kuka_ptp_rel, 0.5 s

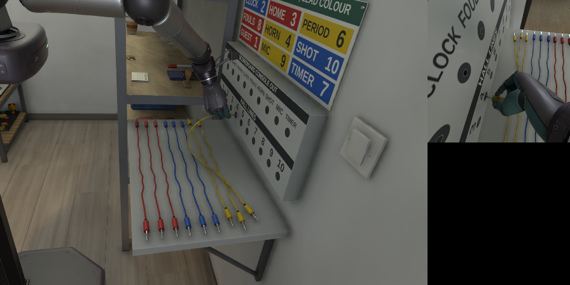R joints 16 88 59 73 70 -64 0, 704 114 153, 56 33 -76, -7 -90 -44, 2, tips 14 35 124, 16 58 125, 6 45 63, -10 43 55, -22 42 51. Torso joints 941. Base. Camera 350 -807 607, 28 81 -51, 96 -25 13

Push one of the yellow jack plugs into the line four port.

PTP_REL {A1 -0.89, A2 0.57, A3 0.22, A4 -3.03, A5 0.87, A6 0.44, A7 -2.18}
GRIP(0.4)
SET_thumb({thumb_x 0.5, thumb_y 1.1, thumb_z -0.5})
SET_index({index_x 0.0, index_y -2.4, index_z -1.4})
SET_middle({middle_x 0.1, middle_y -0.5, middle_z 1.6})
SET_ring({ring_x 0.3, ring_y -0.8, ring_z 1.1})
